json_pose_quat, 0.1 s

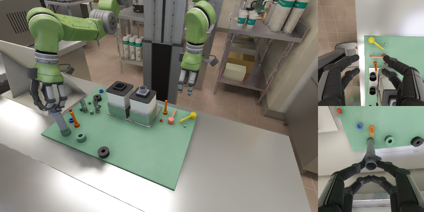R 655 -221 986, 37 -8 -93, 20 98 0, 22, tips 18 -19 146, 18 19 146, -18 6 141, -18 -5 141. L 391 221 993, 0 0 -100, 99 -13 0, 55, tips 18 36 147, 18 -35 146, -18 -36 146, -18 35 146. Base. Camera 965 235 1353, -75 -17 -64, -25 97 4
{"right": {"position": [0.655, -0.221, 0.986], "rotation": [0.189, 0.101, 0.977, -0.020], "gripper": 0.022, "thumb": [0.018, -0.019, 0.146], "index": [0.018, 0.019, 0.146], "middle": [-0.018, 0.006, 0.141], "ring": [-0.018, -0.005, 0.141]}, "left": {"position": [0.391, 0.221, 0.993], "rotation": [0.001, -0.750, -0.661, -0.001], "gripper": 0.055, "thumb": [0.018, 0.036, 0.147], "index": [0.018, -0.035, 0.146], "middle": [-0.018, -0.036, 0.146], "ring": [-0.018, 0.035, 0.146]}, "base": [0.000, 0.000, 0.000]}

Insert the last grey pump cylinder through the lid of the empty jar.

{"right": {"position": [0.655, -0.221, 1.001], "gripper": 0.006, "thumb": [0.018, -0.001, 0.139], "index": [0.018, -0.007, 0.135], "middle": [-0.018, -0.005, 0.136], "ring": [-0.018, 0.005, 0.135]}, "left": {"position": [0.391, 0.221, 0.994]}}
